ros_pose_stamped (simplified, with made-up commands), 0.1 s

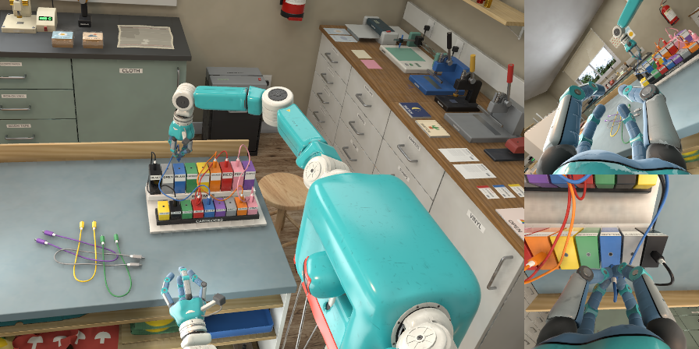R 356 -719 167, 4 -4 -100, 71 -70 5, 5, tips 0 -6 121, 9 0 122, 0 13 123, -9 0 122. L 417 -153 184, 9 -96 25, -100 -9 -1, 30, tips 0 22 123, 22 0 123, 0 -22 123, -21 0 124. Base. Camera 555 744 1123, -26 -78 -56, -96 24 12
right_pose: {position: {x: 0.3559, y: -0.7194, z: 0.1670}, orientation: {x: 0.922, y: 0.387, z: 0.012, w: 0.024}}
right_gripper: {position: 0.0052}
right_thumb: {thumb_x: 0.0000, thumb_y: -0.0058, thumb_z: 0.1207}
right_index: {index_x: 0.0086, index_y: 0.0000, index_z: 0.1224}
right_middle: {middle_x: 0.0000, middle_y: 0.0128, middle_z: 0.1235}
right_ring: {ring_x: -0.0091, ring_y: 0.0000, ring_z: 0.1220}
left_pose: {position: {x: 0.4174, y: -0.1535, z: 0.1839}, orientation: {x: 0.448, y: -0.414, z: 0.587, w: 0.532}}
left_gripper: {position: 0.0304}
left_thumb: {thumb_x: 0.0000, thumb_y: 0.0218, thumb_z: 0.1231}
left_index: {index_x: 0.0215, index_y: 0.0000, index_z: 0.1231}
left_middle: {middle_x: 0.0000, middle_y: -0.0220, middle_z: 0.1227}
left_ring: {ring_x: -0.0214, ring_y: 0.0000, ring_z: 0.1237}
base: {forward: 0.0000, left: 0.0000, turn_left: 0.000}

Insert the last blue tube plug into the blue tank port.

right_pose: {position: {x: 0.3540, y: -0.7067, z: 0.1521}, orientation: {x: 0.922, y: 0.386, z: 0.018, w: 0.030}}
right_gripper: {position: 0.0000}
right_thumb: {thumb_x: 0.0000, thumb_y: 0.0154, thumb_z: 0.1036}
right_index: {index_x: -0.0266, index_y: 0.0000, index_z: 0.0903}
right_middle: {middle_x: 0.0000, middle_y: -0.0254, middle_z: 0.0902}
right_ring: {ring_x: 0.0250, ring_y: 0.0000, ring_z: 0.0919}
left_pose: {position: {x: 0.4174, y: -0.1535, z: 0.1838}, orientation: {x: 0.449, y: -0.414, z: 0.587, w: 0.532}}
left_gripper: {position: 0.0306}
left_thumb: {thumb_x: 0.0000, thumb_y: 0.0214, thumb_z: 0.1232}
left_index: {index_x: 0.0216, index_y: 0.0000, index_z: 0.1235}
left_middle: {middle_x: 0.0000, middle_y: -0.0219, middle_z: 0.1230}
left_ring: {ring_x: -0.0215, ring_y: 0.0000, ring_z: 0.1236}
base: {forward: 0.0001, left: 0.0000, turn_left: 0.000}
